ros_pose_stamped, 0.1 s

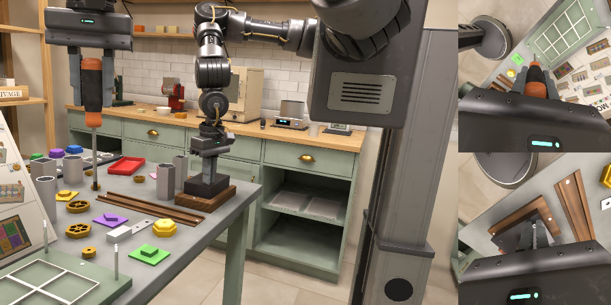R 377 -14 85, 0 0 -100, 51 86 0, 8. L 460 400 329, 0 0 -100, 93 37 0, 29. Base. Camera 161 867 388, 18 -95 -24, -98 -20 7
right_pose: {position: {x: 0.3767, y: -0.0144, z: 0.0850}, orientation: {x: 0.263, y: 0.965, z: 0.000, w: 0.002}}
right_gripper: {position: 0.0079}
left_pose: {position: {x: 0.4595, y: 0.4001, z: 0.3291}, orientation: {x: -0.563, y: -0.827, z: -0.001, w: 0.002}}
left_gripper: {position: 0.0289}
base: {forward: 0.0000, left: 0.0000, turn_left: 0.000}

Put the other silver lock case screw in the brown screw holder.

right_pose: {position: {x: 0.3767, y: -0.0151, z: 0.0978}, orientation: {x: 0.263, y: 0.965, z: 0.000, w: 0.002}}
right_gripper: {position: 0.0051}
left_pose: {position: {x: 0.4595, y: 0.4001, z: 0.3293}, orientation: {x: -0.563, y: -0.827, z: -0.001, w: 0.002}}
left_gripper: {position: 0.0002}
base: {forward: -0.0001, left: 0.0000, turn_left: 0.000}
